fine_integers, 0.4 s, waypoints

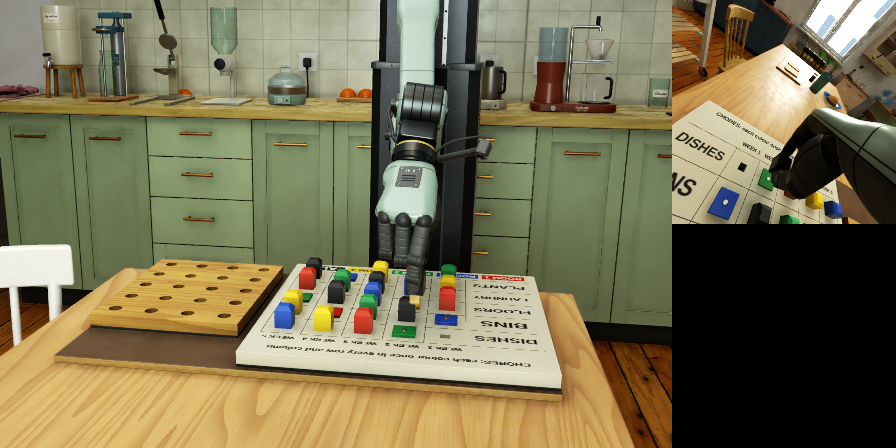R 732 105 120, 1 0 -100, 100 -2 1, 8, tips 19 38 148, 21 77 150, 8 54 76, -14 52 67. Camera 1775 248 463, -94 -23 -25, -24 97 1
73182,10465,11987,22349,21912,139,826,1933,3802,14834,2059,7678,14992,816,5397,7587,-1425,5181,6722

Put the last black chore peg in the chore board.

73068,14971,8324,21451,22831,260,0,2046,5242,14392,2265,6224,14589,814,5315,7657,-1428,5184,6713
